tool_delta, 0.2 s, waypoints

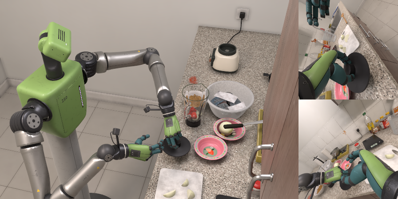R -3 1167 1088, 54 26 80, 83 1 -56, 55, tips 15 12 124, 23 82 126, 6 82 125, -10 40 66, -22 39 60. L 97 1307 1199, 36 93 -5, 10 1 99, 35, tips 15 -19 124, 24 -68 125, 6 -70 125, -10 -41 57, -22 -41 51. Camera 1388, -1 65 76, 100 2 0

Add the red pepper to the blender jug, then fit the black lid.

R500500500500500500501t500500500i500500500m500500500l500499499 L479505452500500500485t502474494i499510498m499515495r500499499l500499499
